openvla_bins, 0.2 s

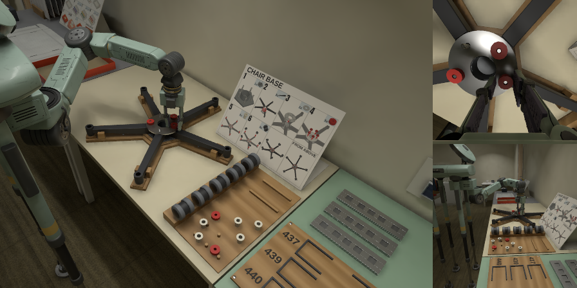R -163 -80 1216, -6 75 66, 100 8 -1, 34. Base. Camera 828, 6 -75 -66

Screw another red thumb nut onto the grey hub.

128 128 128 132 69 77 40 128 128 128
